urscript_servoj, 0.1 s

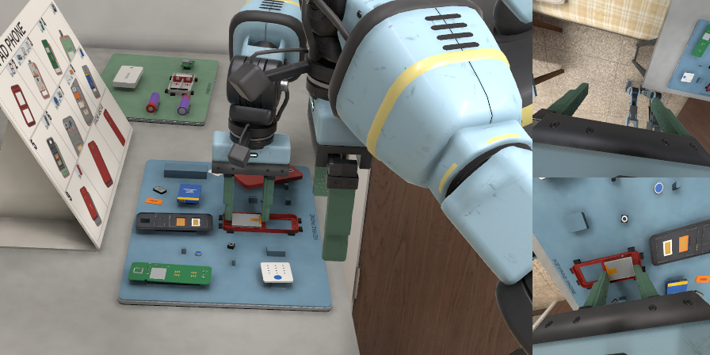R joints 133 37 -111 118 -88 74 -12, 443 -153 825, 0 -2 -100, 100 1 0, 44. L joints 145 63 -77 120 118 -113 63, 381 300 1076, 0 0 -100, 0 -100 0, 110. Torso joints 342. Base. Camera 479 1017 1467, -5 -89 -45, -100 2 6
servoj([2.3228, 0.6540, -1.9371, 2.0512, -1.5445, 1.2981, -0.2174]) # right
rq_move(154) # right
servoj([2.5340, 1.1043, -1.3440, 2.0867, 2.0590, -1.9748, 1.1051]) # left
rq_move(0) # left
set_torso([0.342])
set_base([0.000, 0.000, 0.0000])

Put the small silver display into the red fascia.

rq_move(147) # right
